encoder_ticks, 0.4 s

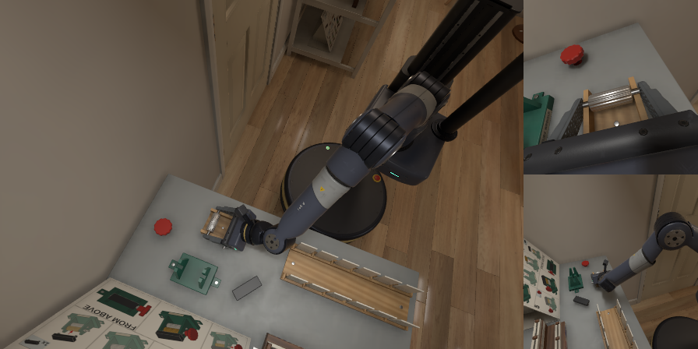R joints 12 73 63 -83 50 -53, 648 -296 23, 21 -83 -52, -97 -25 -1, 81. Torso joints 509. Camera 782 -117 859, -38 -17 -91, -57 82 9
2182,2874,2769,1100,2621,1441,81,509

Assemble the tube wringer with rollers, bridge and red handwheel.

2183,2856,2778,1105,2619,1429,71,510
